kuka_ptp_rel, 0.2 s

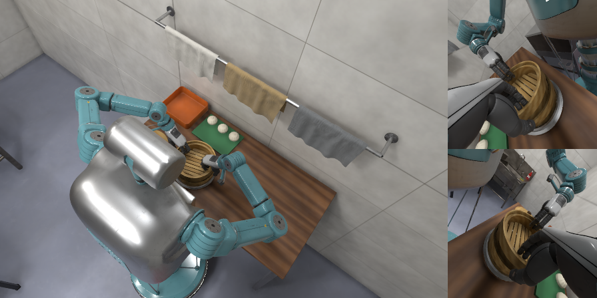R joints 53 31 -68 113 69 -66 -20, 357 -15 116, 0 0 -100, 0 100 0, 34, tips 15 22 124, 21 71 125, 4 71 126. L joints 61 62 -79 122 87 -50 -34, 348 167 115, 0 0 -100, -8 100 0, 33, tips 15 -23 124, 21 -71 126, 4 -72 125. Torso joints 366. Base. Camera -128 -382 1372, 42 27 -87, 62 -79 6

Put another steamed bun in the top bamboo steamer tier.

R: GRIP(34.1)
L: GRIP(34.0)
